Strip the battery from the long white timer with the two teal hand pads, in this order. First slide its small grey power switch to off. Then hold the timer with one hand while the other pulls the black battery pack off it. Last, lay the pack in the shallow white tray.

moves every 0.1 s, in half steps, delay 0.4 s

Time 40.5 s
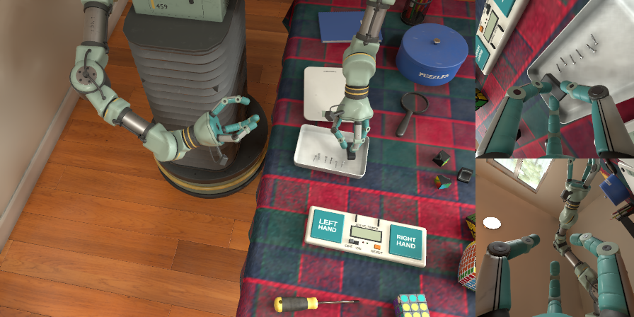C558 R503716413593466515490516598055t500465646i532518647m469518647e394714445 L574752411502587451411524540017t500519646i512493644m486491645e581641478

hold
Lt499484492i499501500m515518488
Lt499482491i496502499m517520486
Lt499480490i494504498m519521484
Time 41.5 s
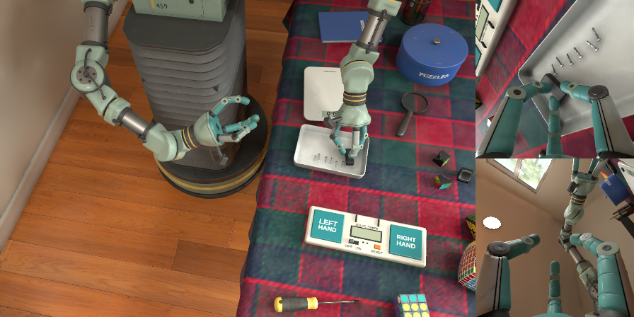C558 R503716413593466515490516598055t500465646i532518647m469518647e394714445 L574758411502586449412525539017t500519645i512493644m486491645e587650481

Li504497501m496499500
Lt500503500i504498501
Lt500503500
Li501500500
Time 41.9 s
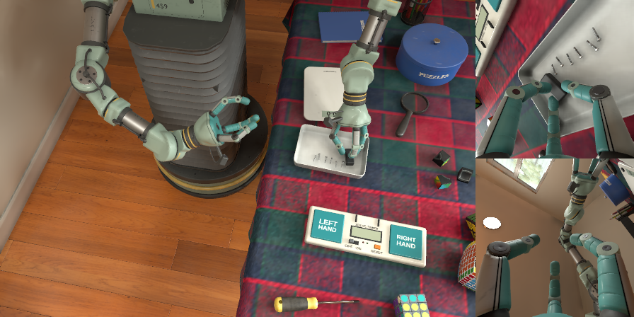C558 R503716413593466515490516598055t500465646i532518647m469518647e394714445 L574758411502586449412525539021t500521646i513493644m485489646e587650481

Lt500503501
Le504508502
hold
L498496504
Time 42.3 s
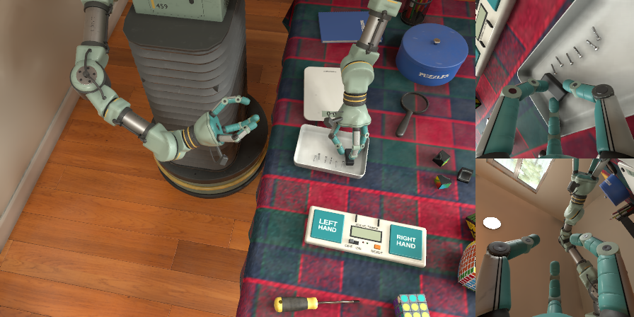C558 R503716413593466515490516598055t500465646i532518647m469518647e394714445 L574758411502586449411525539028t500524645i518490645m481488646e587650481

hold
L498486504t500502501
L499470506t500502501
L499444512t500510501i510494501m491495501
L498422524i512493502m489495501
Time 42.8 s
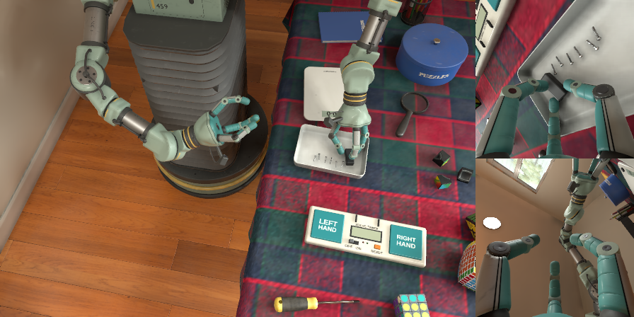C558 R503716413593466515490516598055t500465646i532518647m469518647e394714445 L574758411502586449411525539029t500525645i518490645m481488646e587651482

L496404538i512493502
L497394552m494498500
L497400556m497499500
L497420548
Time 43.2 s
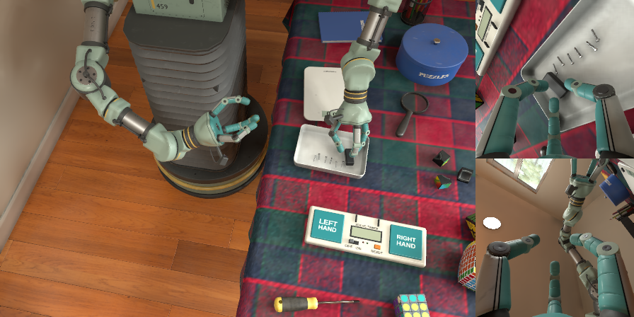C558 R503716413593466515490516598055t500465646i532518647m469518647e394714445 L574755412502586449411525539033t500528646i519490645m480487646e586647482

L499448534i501499500
L500472518
L499488508
hold
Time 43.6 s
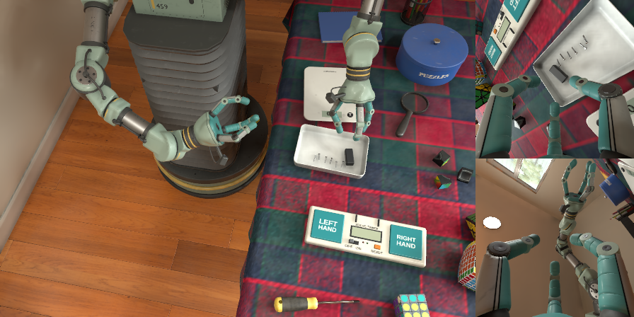C558 R503716413593466515490516598055t500465646i532518647m469518647e394714445 L574738418502586449412525539054t500535647i530483647m470483647e579630490

hold
hold
hold
hold
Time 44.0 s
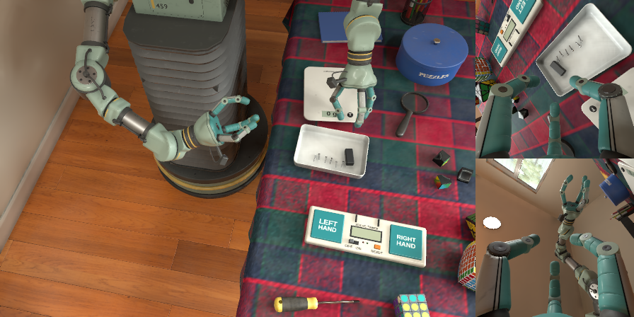C558 R503716413593466515490516598055t500465646i532518647m469518647e394714445 L574732422502586449411525539055t500535647i531482647m469482647e574623493

hold
hold
hold
hold
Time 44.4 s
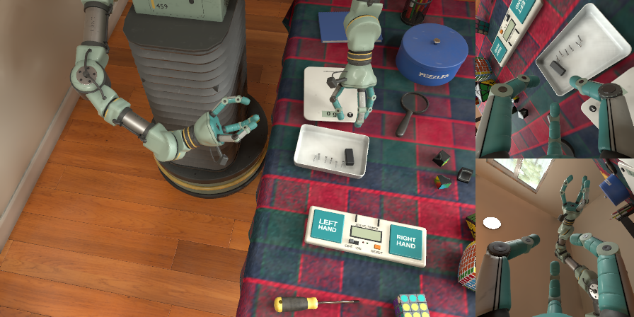C558 R503716413593466515490516598055t500465646i532518647m469518647e394714445 L574732423502586449411525539055t500535647i531482647m469482647e574623493

hold
hold
hold
hold
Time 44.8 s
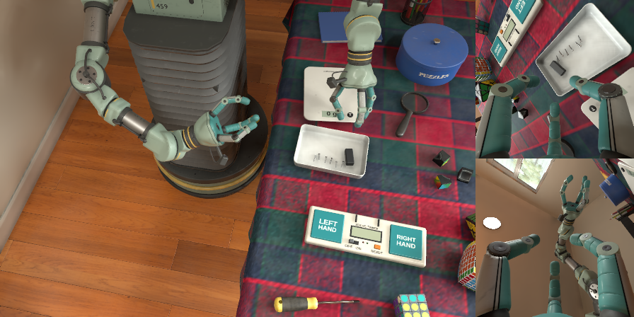C558 R503716413593466515490516598055t500465646i532518647m469518647e394714445 L574732423502586449411525539055t500535647i531482647m469482647e574623493

done
